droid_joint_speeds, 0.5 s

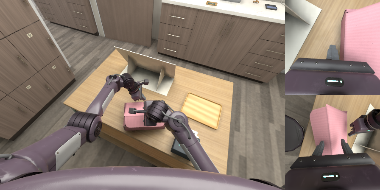R joints -2 9 -30 114 -30 -80 147, 431 -4 959, 39 21 -90, 91 5 41, 57. L joints 41 -4 -7 35 -54 -55 149, 597 5 860, 5 -45 -89, -100 -2 -5, 0. Torso joints 863. Base. Camera 128 2 1564, 58 2 -82, 3 -100 0

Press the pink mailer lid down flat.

[-0.03, -0.03, 0.05, -0.02, -0.04, 0.04, -0.06, 0.49, -0.21, 0.02, 0.01, 0.34, -0.12, -0.08, 0.18, 1.00, 0.000, 0.000, 0.000, 0.000]
